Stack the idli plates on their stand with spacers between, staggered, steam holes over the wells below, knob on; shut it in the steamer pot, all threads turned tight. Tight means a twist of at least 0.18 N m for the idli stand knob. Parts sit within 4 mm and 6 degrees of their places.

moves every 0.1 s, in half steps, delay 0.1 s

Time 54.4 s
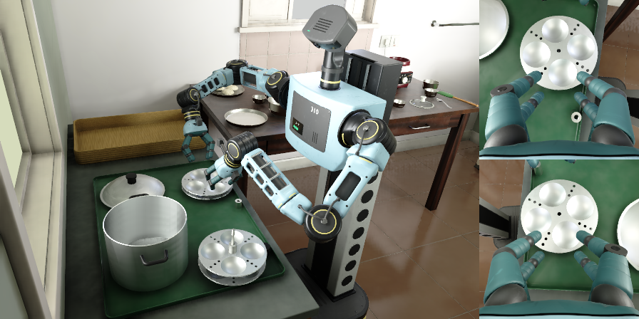C529 R470668552523581447408500461049t519467631i519533631m481533631r481467631e503615643 L490668515471582548586500551050t519533631i519467631m481467631r481533631e560655444

L502500500
hold
hold
hold
L502500498
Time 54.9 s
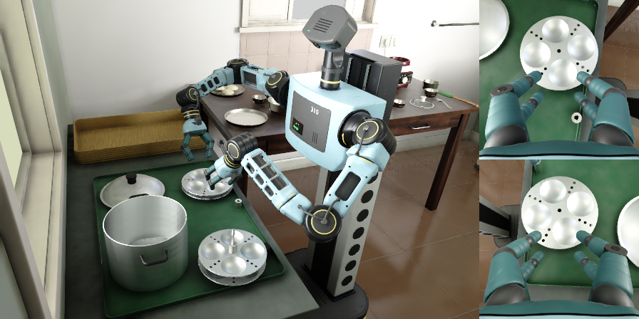C529 R470668554523582447408501461049t519467631i519533631m481533631r481467631e504614643 L490668515470582548586501552050t519533631i519467631m481467631r481533631e560655444

R505500497 L503500495
hold
hold
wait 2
R503512497500500502500 L502514502
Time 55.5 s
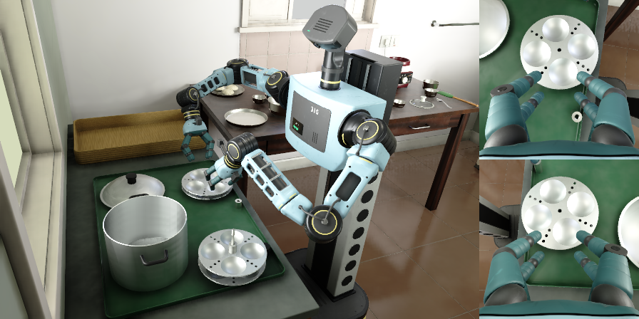C529 R470668554523582447408501461049t519467631i519533631m481533631r481467631e503614643 L490669514470582548586501552050t519533631i519467631m481467631r481533631e560655444

R503528497 L501528504502500500500
R503542495 L501542504
R501548494502500502500 L499546504
R501544494 L499544504
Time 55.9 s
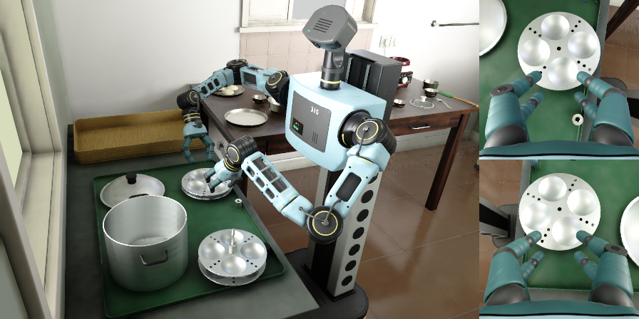C529 R470671554523582447408500461049t519467631i519533631m481533631r481467631e503615643 L490671515470582549586500552050t519533631i519467631m481467631r481533631e561656444

R503538495 L499536504
R506526493 L499524506
R506514491 L498512508
R509506488 L497504512
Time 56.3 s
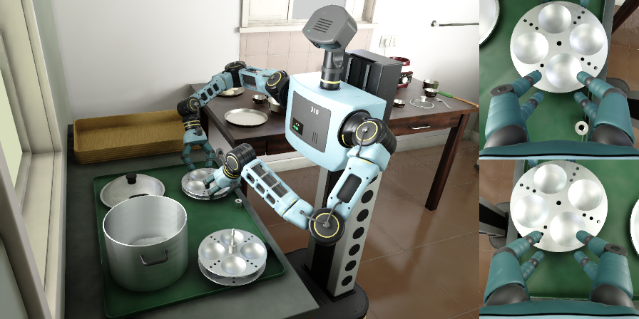C529 R470678553522582448408500461049t519467631i519533631m481533631r481467631e502617642 L489678516470582549586500552050t519533631i519467631m481467631r481533631e563658444

R509500486 L495500511
R507492489 L496492509
R506484491 L499486504
R507478487 L503480497502500500500
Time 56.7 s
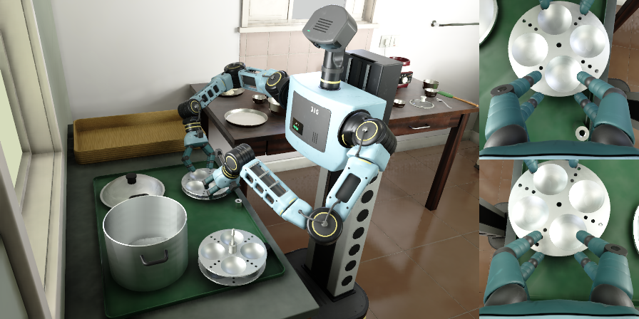C529 R471679551522582448408500461049t519467631i519533631m481533631r481467631e501618642 L488679517470582549586500552050t519533631i519467631m481467631r481533631e562658445

R509476477 L507476487
R514470456498498500500 L512470466
R517462432 L517462442502498500500e523490470
R524452405498496500500 L523452417e534486457
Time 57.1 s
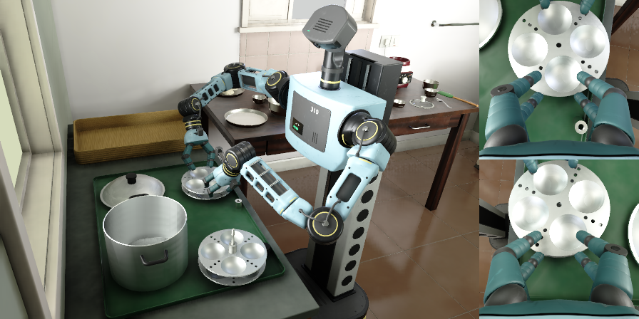C529 R471676549522583448408500461049t519467631i519533631m481534631r481467631e501619641 L489676515470582549585500552050t519533631i519467631m481466631r481533631e562657444

R530444384498494500500 L529444398502496500500m500502500
R533438370 L534438385
R535434364498494500500m500499501e428538400 L536434379500496500500
R535432362498494500500 L536434375500496500500
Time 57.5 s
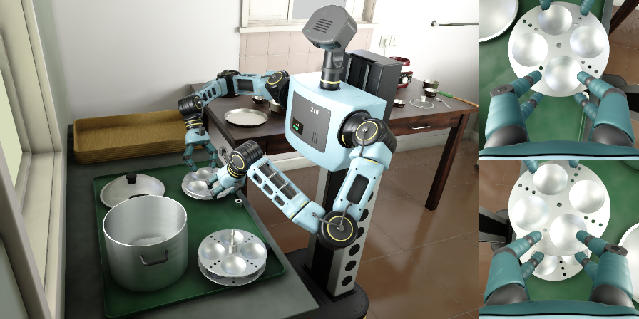C529 R474668534523583449409500459049t519467631i519533631m481534631r481467631e493625632 L493668500469582548584500554050t519533631i519467631m481466631r481533631e569654436

R535432362498494500500 L536434375500496500500
R535432362498494502500 L536434375502496500500m500502500
R537434363498494502500m500498500 L536436375502496500500e557462457
R538438361498494502500 L537440373502496500500r500501501e557464464
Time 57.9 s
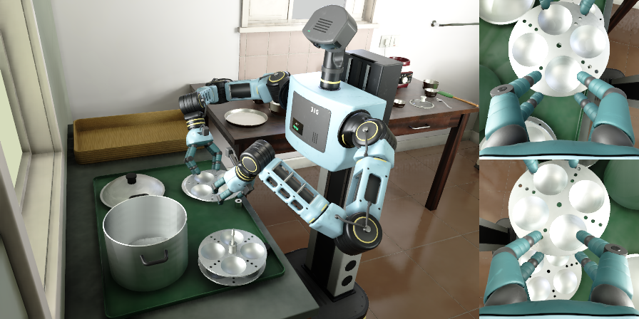C529 R479658514525583449410500456049t519467631i519533631m481534632r481467631e482629614 L498658480468582547583500556050t519533631i519467631m481466631r481533631e578648427

R538446357498494500500 L537448371500496500500e558464468
R537460355498494500500 L538460369500496500500e560466472
R537472353498494500500 L540472368500496500500
R540484351496494501500 L541484366500496500500m500502501r500499500
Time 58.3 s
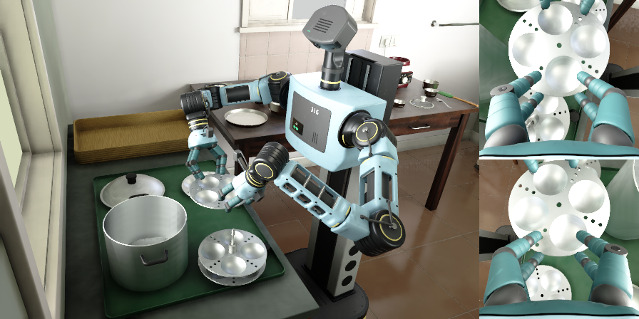C529 R483650492526583450411500454049t519467631i519533631m481533631r481467631e476627592 L504650460467582547581499559050t519533631i519467631m481467631r481534632e588642421

R540492351496494501500r500500499 L539492365500494502500
R538496357496494501500 L537496371
R536498369m500498500 L535498381500496502500
R531502392498496500500 L528502404m500502500
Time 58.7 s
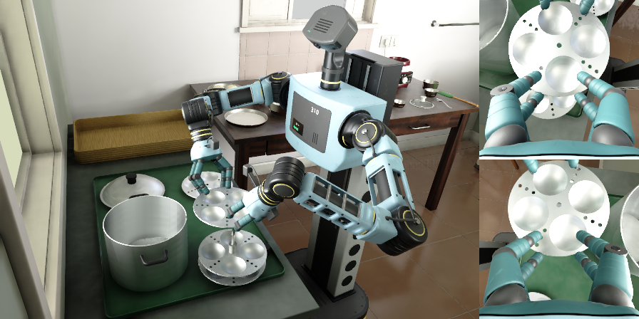C529 R488648470528583451413500451049t519467631i519533631m481533631r481466631e478625570 L510648438465582546579499561050t519533631i519467631m481467631r481533631e597637418

R525508417498496500500 L520508429500498500500
R518516449r500501501 L513518460
R512522472 L506524481
R509520488 L503520497
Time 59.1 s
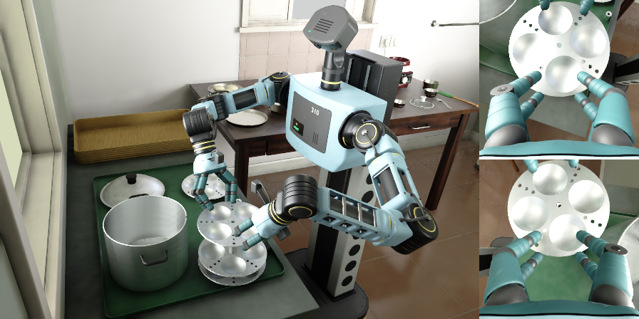C529 R491649456529583452414501449049t519467631i519533631m481533631r481466630e482622556 L513649425465582545578499562050t519533631i519467631m481467631r481534631e601634417

Rm500499500 Lr500499499
Rr500502500
hold
L498500508r500499500
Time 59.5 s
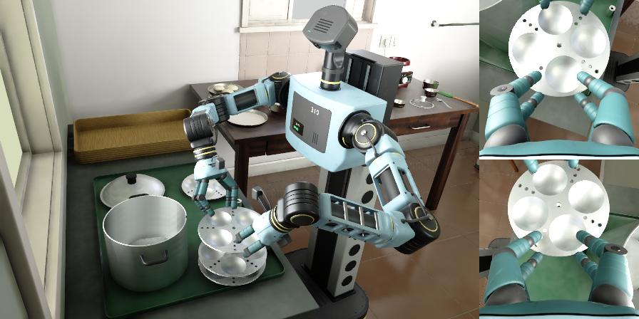C529 R492652454529583452414500449049t519467631i519533631m481533631r481466631e483623555 L514652422465582545578499563050t519533631i519467631m481467631r481533631e602635418

Rr500502500
hold
R502502500 L498502510
R502508502r500502500 L495506511m500502499
R502514502 L495512511
R504518501r500503500 L496518509r500499500
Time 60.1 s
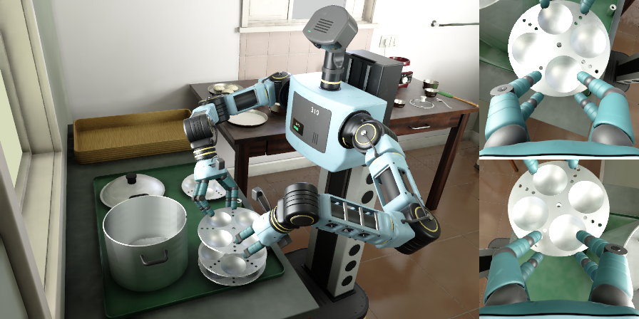C529 R492653454529583452414500449049t519467631i519533631m481533631r481466631e483624556 L514653423465582545578499563050t519533631i519467631m481467631r481533631e602635418

R504530499496498501500 L498528510500500502500m500502500
R504540499 L500540508
R504548499 L502546511498498502500
R502550498496498499500 L500548510
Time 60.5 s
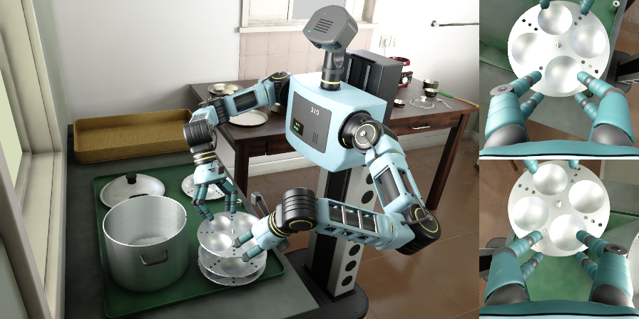C529 R492657454528583451414499449049t519467631i519533631m481533631r481467631e483626556 L514657423464582544578500563050t519533631i519467631m481467630r481533631e604636418

R502544500r500501500 L500542508r500499501
R500532502r500499500 L501530506500500502500m500501501
R502518502498498502500
R502508502 L501506504
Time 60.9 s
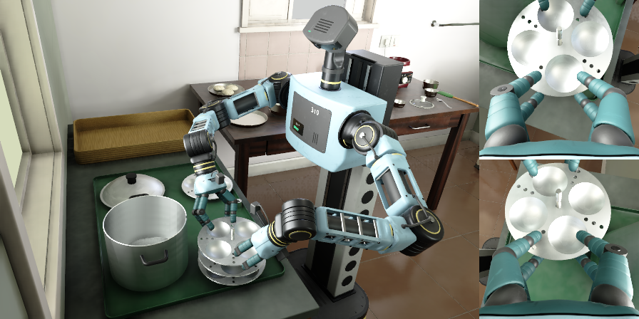C529 R492664454529582450415499448049t519467631i519533631m481533631r481468631e484630557 L514664424464583543577500564050t519533631i519467631m481467631r481533631e606637419

R501502504r500499500 L502502502
R499500506 L504500499
R496498509r500499500 L505498497
R495498511 L507496495r500499499
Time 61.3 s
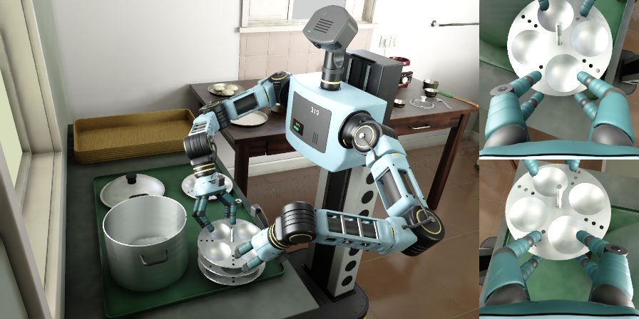C529 R492665454529582450415498447049t519467631i519533631m481533631r481467631e484630558 L514665423463582543577501564050t519533631i519467631m481467631r481533632e606638419

R493498513 L508496494
R493498515m500501500 L508498492m500499500r500500499
L508498494r500501500
hold
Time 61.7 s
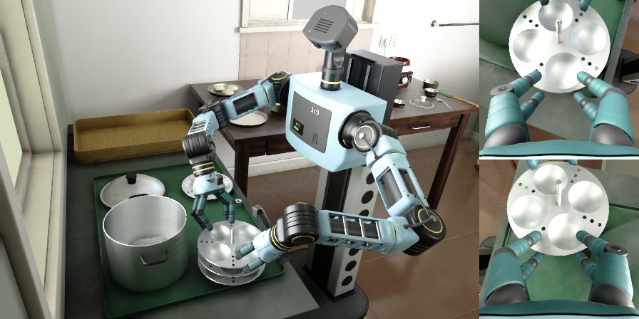C529 R491665456529582450415498447049t519467631i519533631m481532631r481467631e483630559 L515665422463582544577501564050t519533631i519467631m481468632r481532631e607637419

hold
hold
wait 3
R499498506 L499498504
hold
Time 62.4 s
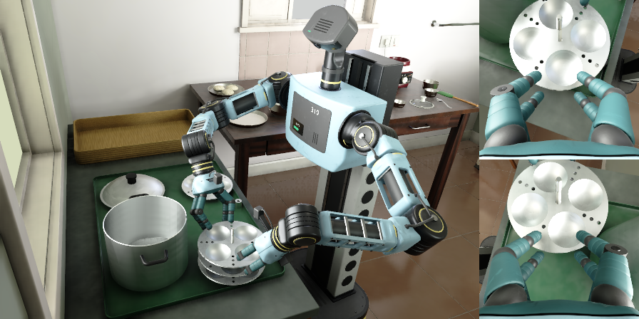C529 R490665456529582450415498447049t519467631i519533631m481533631r481467631e483630559 L515665422463582544577501564050t519533631i519467631m481467632r481533631e607637419

hold
L501498504
hold
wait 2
R505500515500512500500 L504490493500504500500
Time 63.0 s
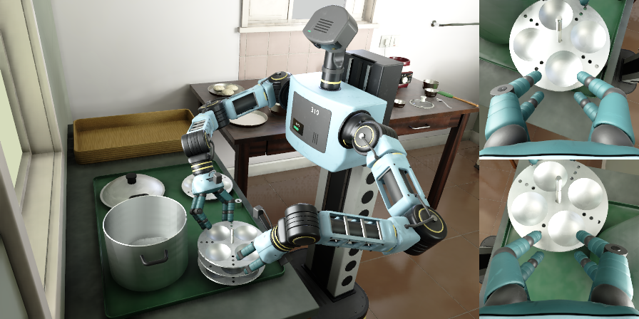C529 R490665457529582450415498447049t519467631i519533631m481533631r481467631e483630560 L515665422463582544577501564050t519533631i519467631m481467632r481533631e607637419

R509500531500526500500 L504482480500510500500
R517502553500546498500 L506472466500516500500
R521502570500562498500 L507466461502520498500
R526502584498576498500 L507466461502520498500
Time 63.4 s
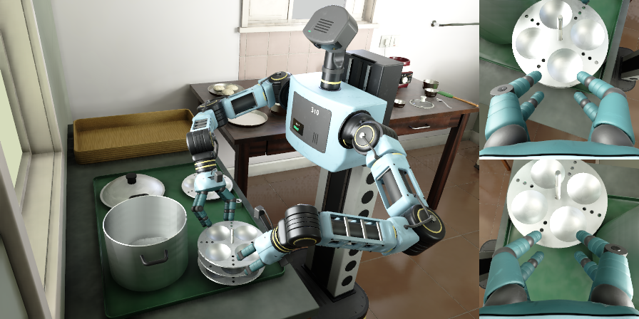C529 R491665460523582447410498457049t519467631i519533631m481533631r481467631e481631565 L516663419465582545580501561050t519533631i519467631m481467632r481533631e605637419

R530502593498584498500 L507470469502518498500
R534502596498588498500 L506480481
R534502596500590498500e501520549 L504488491
R532506595500592498500
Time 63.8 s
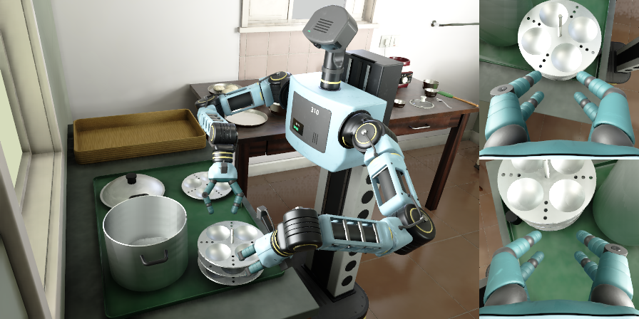C529 R494666471503582442400498492050t519467631i519533631m481533631r481467631e478633579 L517659414470581549585499553050t519533631i519467631m481467632r481533631e600636418

R532508595500592498500
R530514595500592500500
R530520595500592500500e510522484
R527528590500588500500e504506472
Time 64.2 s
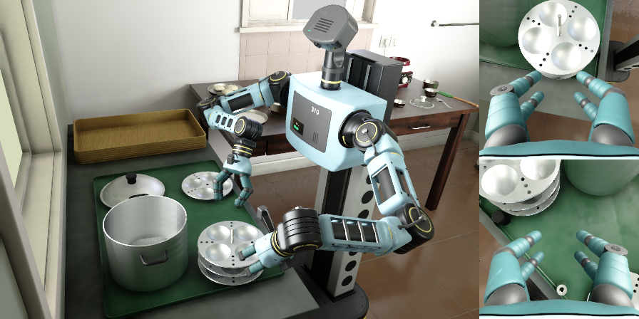C529 R498667486477582447408500539050t519467631i519533631m481533631r481467631e479637583 L517658413471582550586499552050t519533631i519467631m481467632r481533631e599635418

R526532584500582500500e500492465
R521530570502568500500e498484465
R514524555502552500500e497480469
R509516535502534500500e497484477
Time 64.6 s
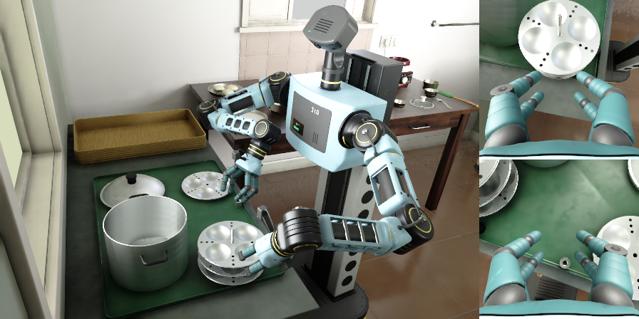C529 R502672501455581464439501579050t519467631i519533631m481533631r481467631e479637580 L517658413471582550586499552050t519533631i519467631m481467632r481533631e599635418

hold
hold
hold
hold
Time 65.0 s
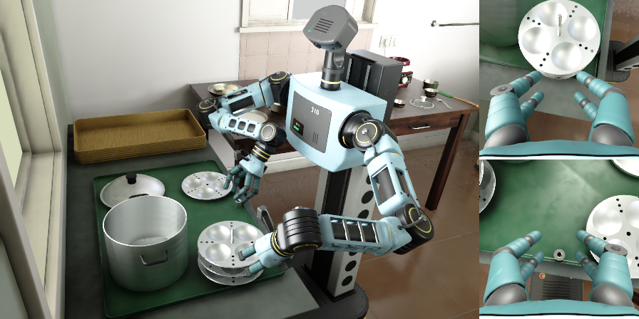C529 R503674505450581471451500587050t519467631i519533631m481533631r481467631e479635577 L517658413471582550586499552050t519533631i519467631m481467632r481533631e599635418

hold
R500516500502500500500t500512500i500488500m500488500r500512500e497492497
R500534500502500498500e495484495
R500544500t500512500i500488500m500488500r500512500e493478494
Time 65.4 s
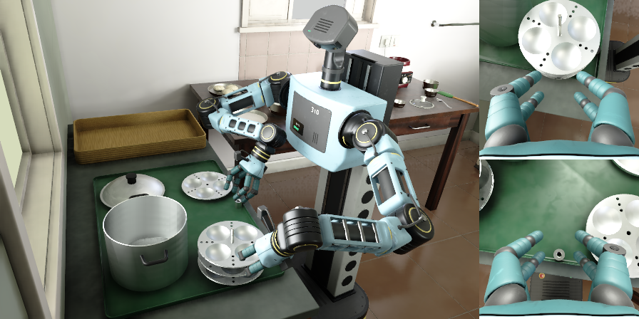C529 R503675505450582472451500587039t519473631i519528631m481528631r481472631e479635576 L517658413471582550586499552050t519533631i519467631m481467632r481533631e599635418

R500542500i500492500m500491500r500509500e493476494
R500530502t500507498i500491497m500491497r500509497e495480495
Rt500505500i500495500m500496500r500504500
Rt500505499i500492498m500492498r500507498
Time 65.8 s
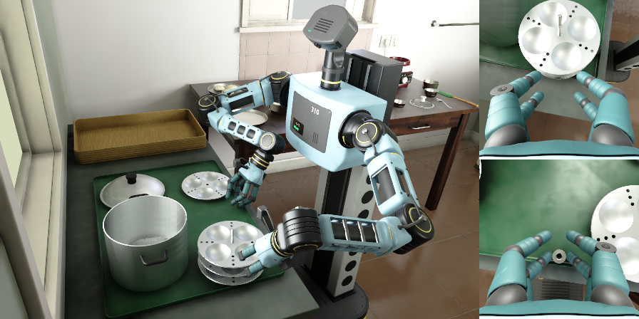C529 R503681505450582473451499587017t519483631i519517630m481517630r481483630e478632575 L517658413471582550586499552050t519533631i519467631m481467632r481533631e599635418

Rt500510496i500484493m500483493r500517493
Rt500515493i500477488m500475488r500526488
Rt500510495i500485492m500479490r500521490
Rt500501499i500497499m500485494r500515494
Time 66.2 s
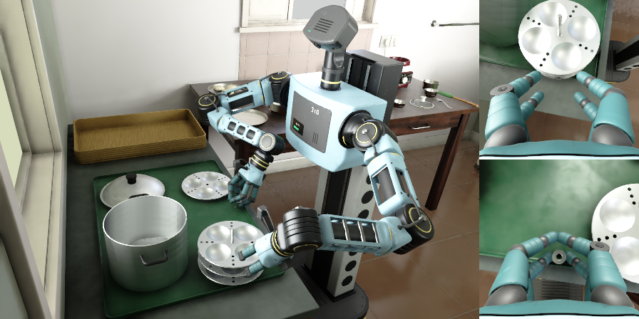C529 R503682505450582473451499587000t519492627i519504625m481515630r481485630e478631575 L517658413471582550586499552050t519533631i519467631m481467632r481533631e599635418

Rt500494502i500507503m500494498r500505498
Rt500492502i500511504m500498499r500502499
R502498502t500494502
R502492502t500501500i500500501m500492497r500509497
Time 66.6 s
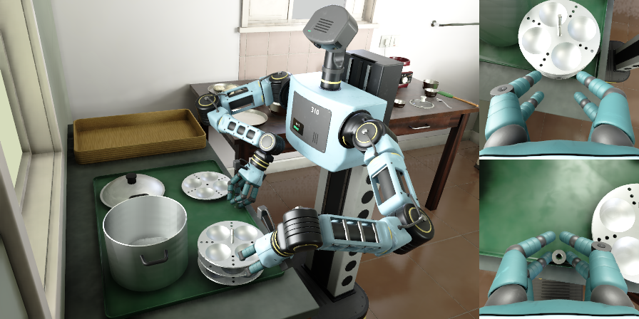C529 R503682505450582473451499587008t519486629i519510628m481516630r481483630e478631575 L517658413471582550586499552050t519533631i519467631m481467632r481533631e599635418

R500486500500498500500t500508498i500489496m500484494r500516494e495478495
R501476488500494500500t500514494i500480490m500475488r500524489e493462486
R500470471500488500500t500510495i500484491m500477489e495458478
R499458451500480500500t500503499i500495498m500482493r500517493
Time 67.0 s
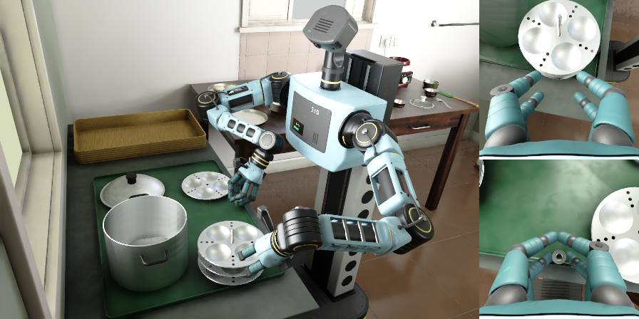C529 R503680504451582472450499586000t519492627i519504626m481515630r481484630e477629575 L517658413471582550586499552050t519533631i519467631m481467632r481533631e599635418

R497446432500472500500t500495502i500505502m500492497r500507497
R497434413498464500500t500492503i500511504m500498500r500502500
R498426401498458500500m500498499
R497422395498456500500t500499500i500502500m500492497r500508497
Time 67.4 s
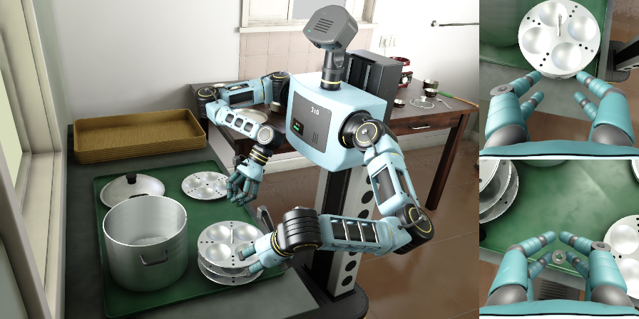C529 R503672493455583465438499578006t519487629i519509628m481516631r481483630e477622570 L517658413471582550586499552050t519533631i519467631m481467632r481533631e599635418

R496420390498454500500t500507497i500491496m500485494r500515494
R496420390498454500500t500511496i500484493m500480491r500520491
R496422388498454500500t500509496m500479491r500520491
R497426387498452500500t500505499i500493497m500481492r500519492
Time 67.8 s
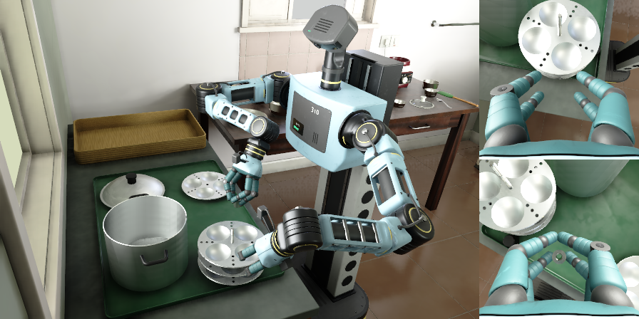C529 R502660475465583456421499561000t519492627i519504626m481515630r481484630e478616564 L517658413471582550586499552050t519533631i519467631m481467632r481533631e599635418

R496430382498452500500t500498501i500503501m500490496r500510496
R495442378496450499500t500492503i500511504m500498500r500502500
R495454376496448499500m500498499
R494470380496450499500t500496501i500505502m500495498r500505498
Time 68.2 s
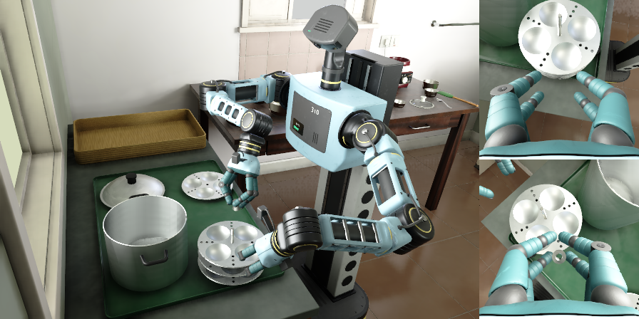C529 R502650457478583449408500539005t519487629i519509628m481516631r481483630e482611556 L517658413471582550586499552050t519533631i519467631m481467632r481533631e599635418

R496484390496454501500t500504499i500494498m500489496r500512496
R496494409498462502500t500510496i500486494m500482492r500518492
R497498432498470502500t500511496i500485493m500480491r500520491
R499500459t500506497i500491496m500482492r500518492
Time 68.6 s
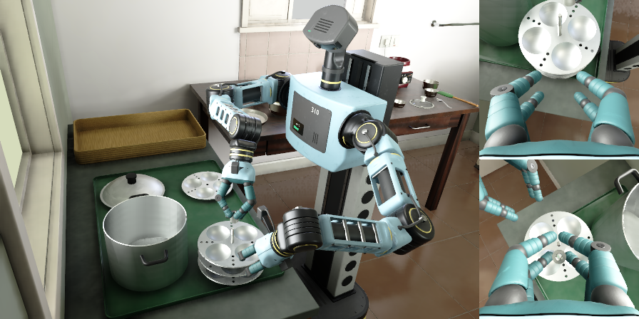C529 R501647441490583445402500518001t519489629i519507627m481516630r481484630e488610545 L517658413471582550586499552050t519533631i519467631m481467632r481533631e599635418

Rt500501500i500499500m500487495r500513495
Rt500493502i500509503m500497499r500503499
Rt500492503i500510504m500498500r500502500
Rt500495501i500507502m500495498r500504498
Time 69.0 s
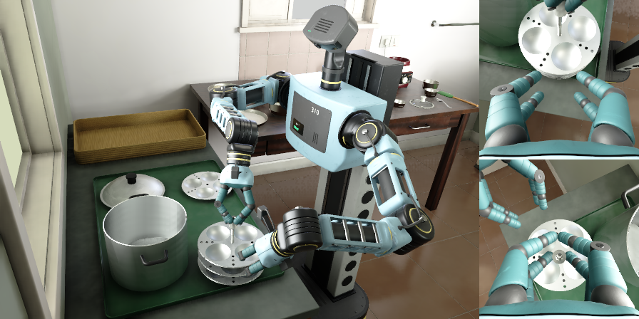C529 R501647435494583444400500510003t519489629i519507627m481516630r481484630e491611541 L517658413471582550586499552050t519533631i519467631m481467632r481533631e599635418

Rt500503499i500496499m500489496r500511496
Rt500510496i500487494m500482492r500517492
R499506504t500511496i500485493m500480491r500520491
R499512504t500506497i500490495r500519492
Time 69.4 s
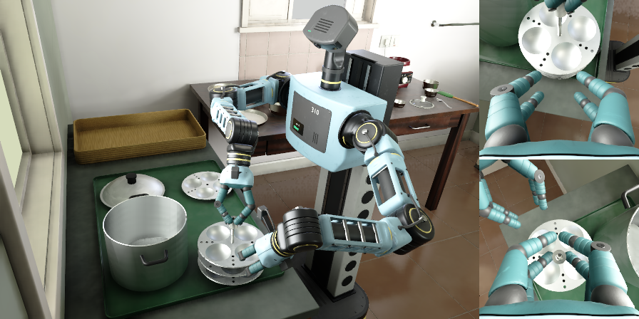C529 R501647435494583444400500510000t519491627i519505626m481516630r481484630e491611541 L517658413471582550586499552050t519533631i519467631m481467632r481533631e599635418

R499520504t500501500i500498499m500485494r500514495
R499522504t500494502i500508503m500495498r500504499
R501528504t500492503i500510504m500498500r500502500
R501532504t500494502
